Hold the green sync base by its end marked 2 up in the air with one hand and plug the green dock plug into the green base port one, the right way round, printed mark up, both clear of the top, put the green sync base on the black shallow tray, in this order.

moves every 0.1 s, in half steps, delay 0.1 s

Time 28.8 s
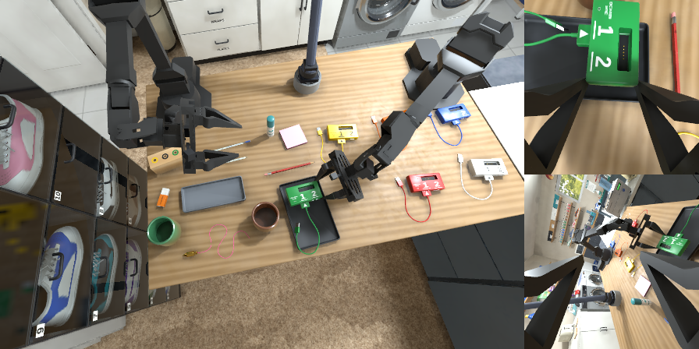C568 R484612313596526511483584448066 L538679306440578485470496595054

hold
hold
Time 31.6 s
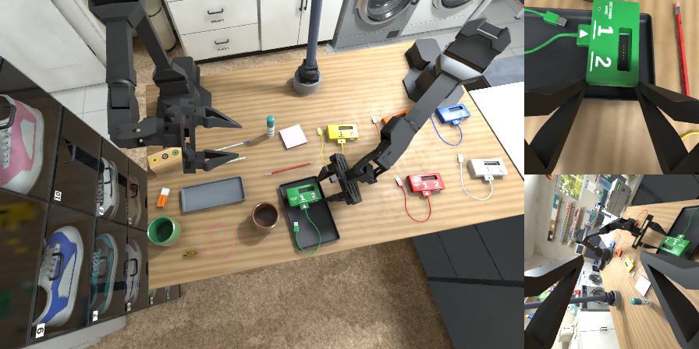C568 R484612313596526511483584448066 L539683305439578487474496596054

L495494486
L495496486
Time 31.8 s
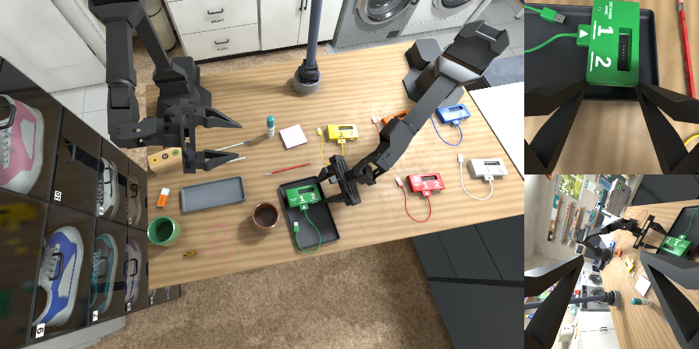C568 R484612313596526511483584448066 L538685305439578487474496597054

L497494487496498504500
L499492487
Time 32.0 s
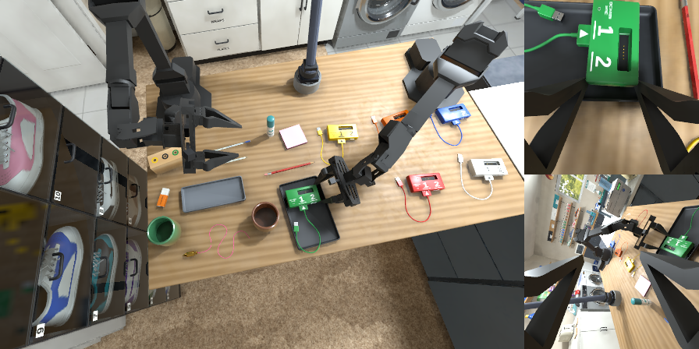C568 R484612313596526511483584448066 L538685304438577487474496597054

hold
L501492489
